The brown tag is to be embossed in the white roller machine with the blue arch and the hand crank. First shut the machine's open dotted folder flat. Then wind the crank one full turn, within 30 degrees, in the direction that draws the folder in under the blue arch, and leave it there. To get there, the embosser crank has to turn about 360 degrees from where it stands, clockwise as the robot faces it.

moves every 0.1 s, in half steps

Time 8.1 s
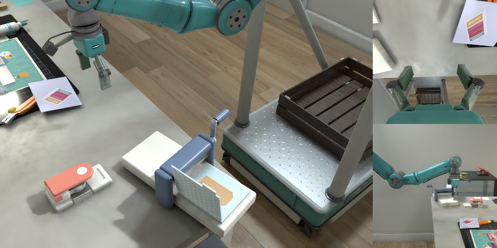C543 R445647451500600500439500579096

R502498501500500500460
R503490497497498503460
R505480494493494508460
R516470475490488512460
R533462449485484514460
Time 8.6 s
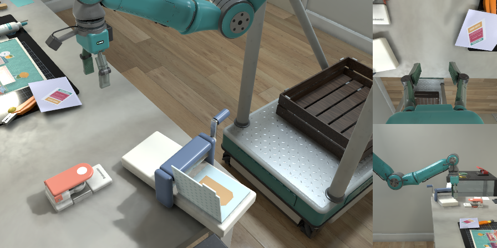C543 R448643446493600494434500575054

R544462430485486514460
R549472421490490512460
R552478418492492509471
R552482418493494505500
R552486418495494503500
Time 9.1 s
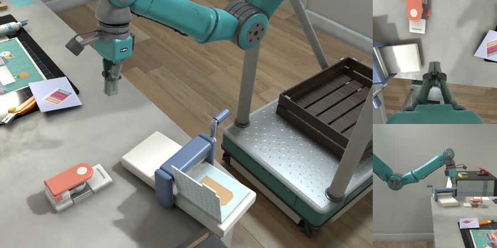C543 R461636424486598484428500569000

R552486418496496505500
R552488418496496505500
R553490416495496503500
R553492416496498502500
R552492418499498502500
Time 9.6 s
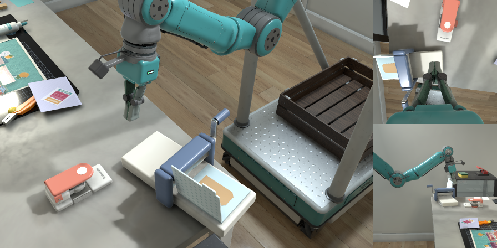C543 R476634400483597481426500567000

R552492418497498503500
R553494419
R555494418497498500500
R553494416
R552494418
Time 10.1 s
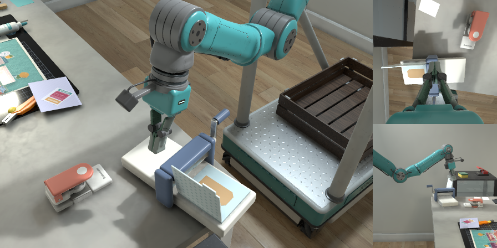C543 R490633376482596480425500566000

R552496421499500502500
R547496430
R538496440
R528496458
R521496473
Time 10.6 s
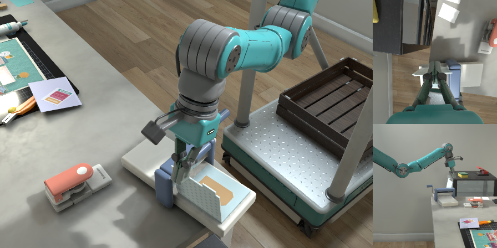C543 R501633360482596480425500566000

R510496488
hold
R502496501
hold
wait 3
R499496504
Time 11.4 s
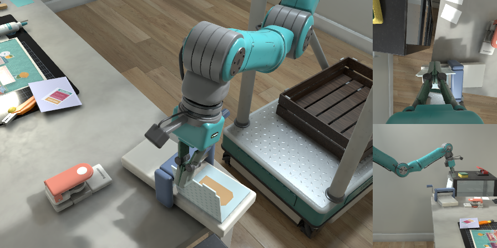C543 R502633358482596479425500566000

R500494506
hold
hold
hold
R502512501
R503530503
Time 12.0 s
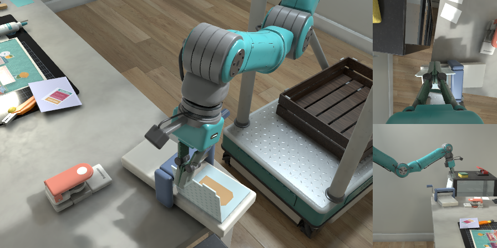C543 R502635359482596479425500566000

R508540509
R517540517
R529528530
R536514541
R538508545499500502500
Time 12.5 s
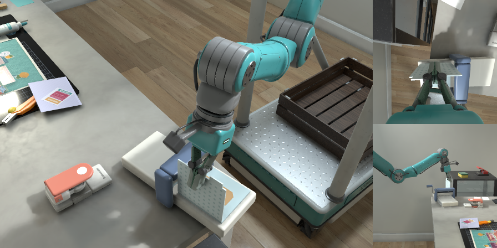C543 R508643366481596479425500566000

R538508545
R536512544497498503500
R534518543495498503500
R533528539495500503500
R530536533495500506500
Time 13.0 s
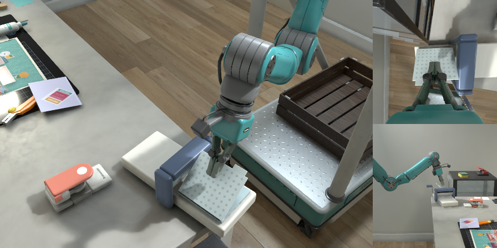C543 R518649377478594475424500565000

R525542529495500506500
R519544524495500503500
R513540516
R508534509499500502500
R503524505
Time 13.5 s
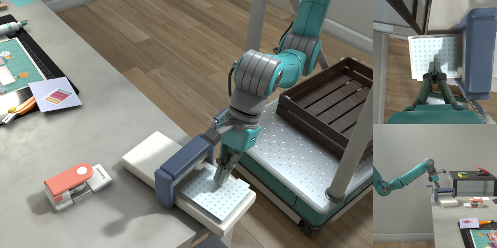C543 R522660381476593472424500565000

R502514504
R502504501
R502500501
hold
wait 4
R503498500
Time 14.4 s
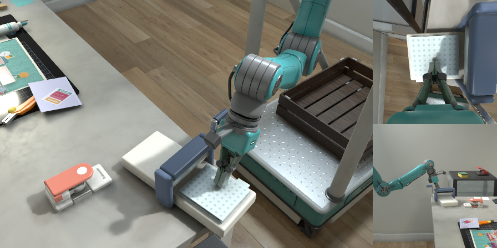C543 R522662382475593472424500565000

hold
hold
hold
R509478511493500505538
R519458521487496512500
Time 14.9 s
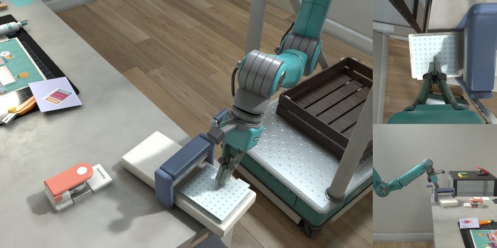C543 R523659383473591468424500565000

R531452537484476528500
R539454549485454545500
R535464551494444556500
R529474546506440561500
R525482542513440564500
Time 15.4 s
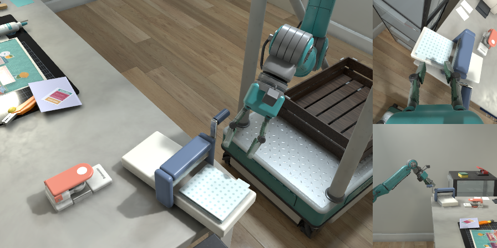C543 R532650395455572447411463525044

R521486539516444567500
R520488538518448568500
R518490537522452569500
R514492536524456571500
R513492534524458573500
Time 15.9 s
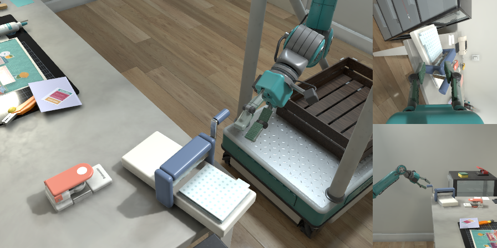C543 R536647405443550435453415476044

R510494535526462575500
R510494535528466574500
R507496535530468576500
R503496534530472579500
R500498534530476579500
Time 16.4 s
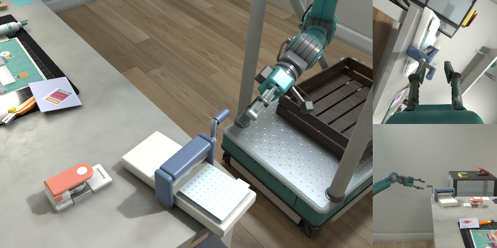C543 R538646414436525427530421447044

R497498534530478579500
R490498533530482579500
R485500532530486579500
R481502528525490566500
R480500523518494552500
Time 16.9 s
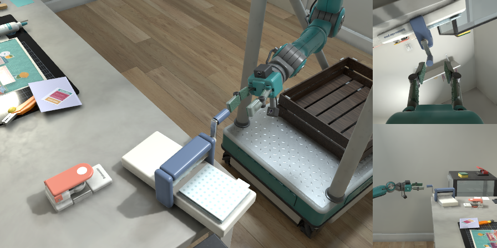C543 R534647423438502421576475440044

R481500516514496539500
R485500511510498525500
R491500508505500512500
R497498503
hold
hold
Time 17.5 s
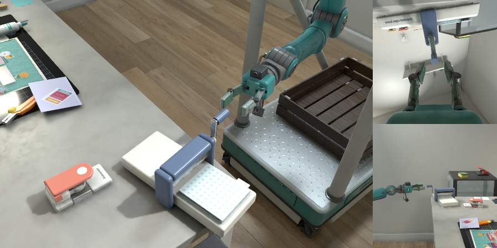C543 R531647425440497420580492440044

R489496485498500499500
R476494469
R472494465498500499500
R473494467
R480494475498500499500
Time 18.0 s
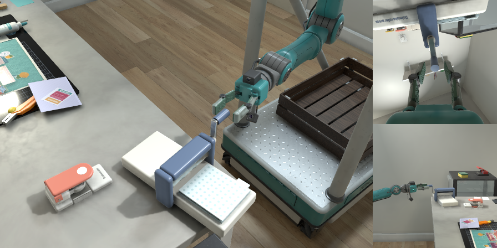C543 R525647417440496420580490440044

R486496483
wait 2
R502498501
hold
R502498501500500500460
R502498501500500500460
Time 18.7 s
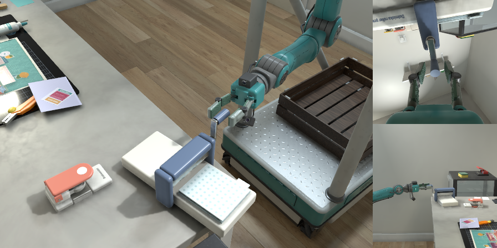C543 R523646415440496420579490440044

R502496501500500500460
hold
R502498501500500500460
R502498501500500500472
hold
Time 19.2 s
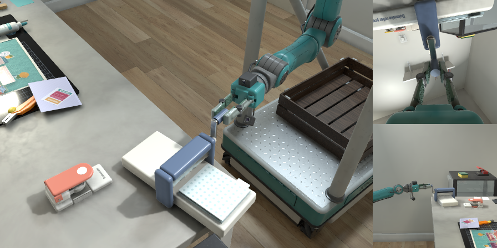C543 R523646415439497421579489440020

hold
R503498500498498499500
R500500503491498489500
R495500506480498477500
R488504511467500459500
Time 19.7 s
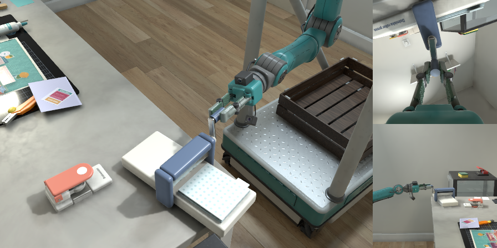C543 R522646416438497422577477440020

R483510517456502444500
R477520520451502434500
R476528522451502431500
R479538519456504438500
R483548517463504445500
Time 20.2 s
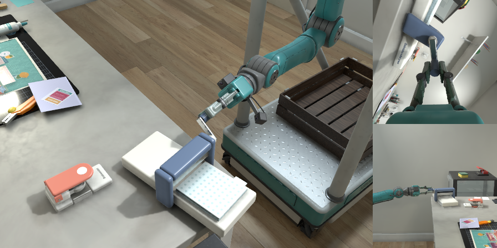C543 R515652422435499424540414467019

R489554509468504449500
R497556503468502451500
R505552497468502451500
R512548492466502447500
R517540486464502443500
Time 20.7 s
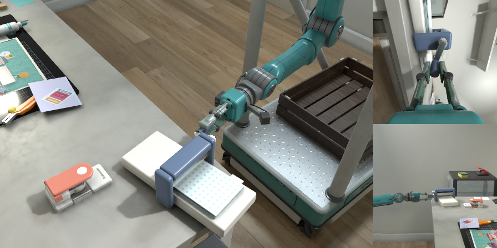C543 R515664422433503425498400498020

R520534483463502439500
R524528481460502436500
R528526477455502430500
R533522473451502421500
R537516469447502415500
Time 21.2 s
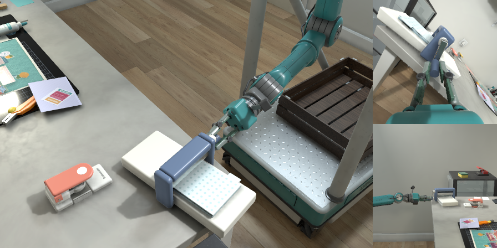C543 R521670417435509424438435545020

R541510467442502411500
R543498466439500408500
R543486466438500410500
R540476469436500411500
R533468473435500413500
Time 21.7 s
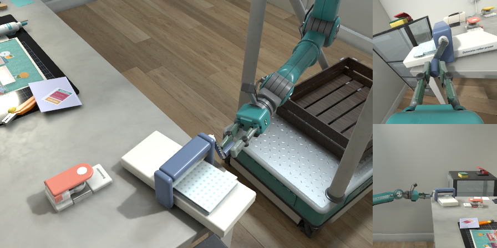C543 R530668409442514420426533559019

R526466482435502416500
R519466487434504417500
R512464492435504416500
R505464497437504414500
R502464501437506414500
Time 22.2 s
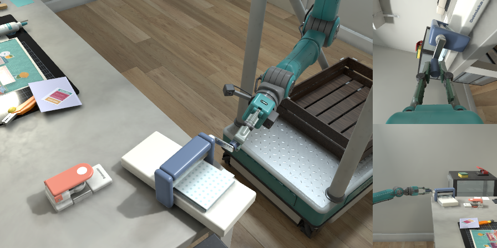C543 R533658407448507415486598516020

R496460505435506413500
R488456514434506411500
R483460520436506411500
R478466526439506411500
R472472529439506411500
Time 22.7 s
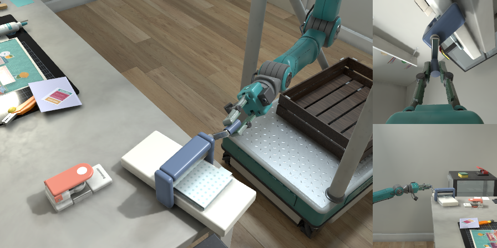C543 R529649410446496416560568458020

R471480528446504419500
R475488523455504430500
R482494518466504444500
R485496514477502462500
R492500509489500480500
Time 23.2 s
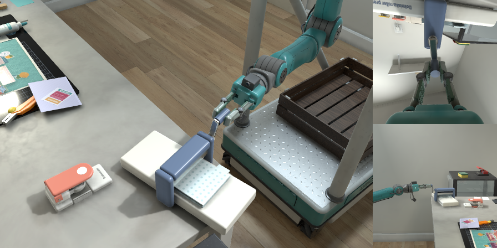C543 R524646415441495419580513441019

R496500505
hold
hold
R499500502503500497536
hold
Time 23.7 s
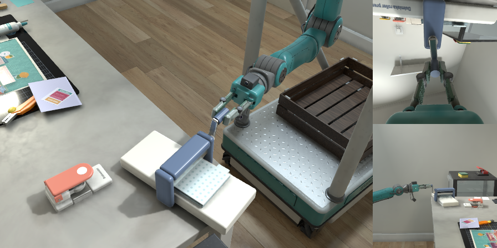C543 R523646415441495419580511441019

hold
hold
hold
hold
R502498501502500501500
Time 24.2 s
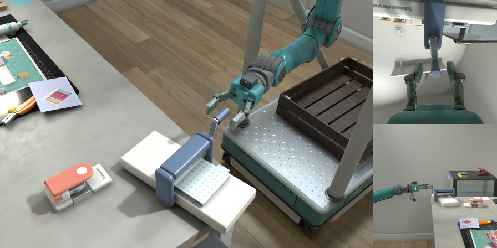C543 R523647415441496419580511441055

hold
R506498508502500501500
R520498525502500504500
R533496544505500507500
R546488560508500512500
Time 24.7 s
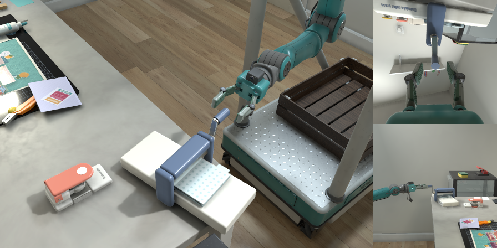C543 R528646422441497419579516441056

R546482563510500513500
R535478548508500512500
R521480528505500507500
R510488513502502504500
hold
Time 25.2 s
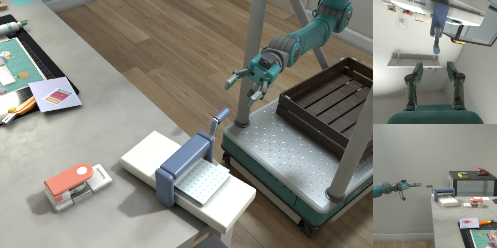C543 R535642431441497419577525442055

hold
hold
hold
hold
hold
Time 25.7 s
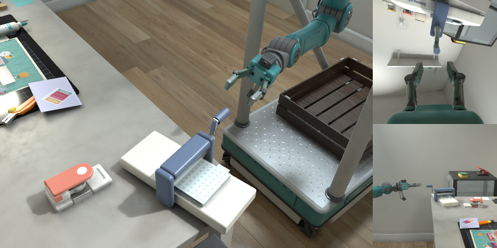C543 R535642431441496419577525442055

hold
hold
hold
hold
hold
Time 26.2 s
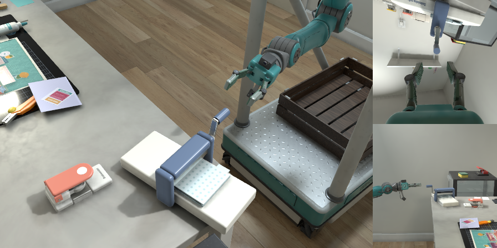C543 R535642431441496419577525442055

done
